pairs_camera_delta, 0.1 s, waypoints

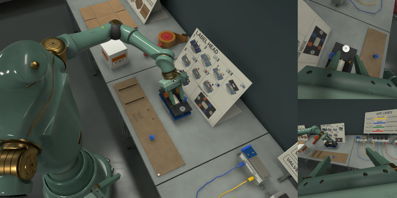R -51 259 723, 66 -28 70, 71 54 -46, 110. L 136 4 1234, 31 86 40, -84 45 -32, 42. Base. Camera 2000, 0 -58 -81

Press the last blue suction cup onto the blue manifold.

R: position x=+0 y=+0 z=+0 rotation rx=+0.0 ry=+0.2 rz=+0.0 | L: position x=-71 y=+69 z=-16 rotation rx=-0.5 ry=+5.7 rz=+7.6 | base forward=+0 left=+0 turn_left=+0.0
